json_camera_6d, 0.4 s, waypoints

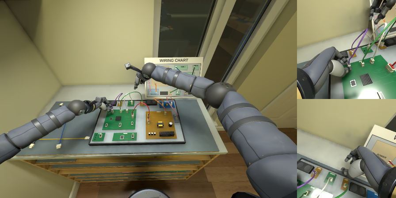R -84 -87 731, -38 65 66, -2 -72 70, 13, tips 16 27 124, 15 66 125, 6 43 74, -10 40 66, -22 39 60. L -237 63 712, 44 55 71, 11 75 -65, 2, tips 16 -34 125, 16 -57 126, 6 -45 64, -10 -42 57, -22 -41 52. Base. Camera 625, 0 -70 -71
{"right": {"position": [-0.084, -0.087, 0.731], "rotation": [-0.926, -0.248, -0.284, -0.022, -0.716, 0.698], "gripper": 0.013, "thumb": [0.016, 0.027, 0.124], "index": [0.015, 0.066, 0.125], "middle": [0.006, 0.043, 0.074], "ring": [-0.010, 0.040, 0.066], "little": [-0.022, 0.039, 0.060]}, "left": {"position": [-0.237, 0.063, 0.712], "rotation": [0.892, -0.361, -0.270, 0.107, 0.751, -0.652], "gripper": 0.002, "thumb": [0.016, -0.034, 0.125], "index": [0.016, -0.057, 0.126], "middle": [0.006, -0.045, 0.064], "ring": [-0.010, -0.042, 0.057], "little": [-0.022, -0.041, 0.052]}, "base": [0.000, 0.000, 0.000]}

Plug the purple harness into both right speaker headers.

{"right": {"position": [-0.085, -0.087, 0.732], "rotation": [-0.926, -0.248, -0.283, -0.022, -0.716, 0.698], "gripper": 0.013, "thumb": [0.016, 0.027, 0.124], "index": [0.016, 0.066, 0.125], "middle": [0.006, 0.044, 0.074], "ring": [-0.010, 0.040, 0.066], "little": [-0.021, 0.039, 0.060]}, "left": {"position": [-0.243, 0.068, 0.712], "rotation": [0.914, -0.322, -0.245, 0.102, 0.769, -0.631], "gripper": 0.000, "thumb": [0.017, -0.049, 0.120], "index": [0.019, -0.042, 0.121], "middle": [0.006, -0.045, 0.064], "ring": [-0.010, -0.043, 0.056], "little": [-0.022, -0.042, 0.051]}, "base": [0.000, 0.000, 0.000]}
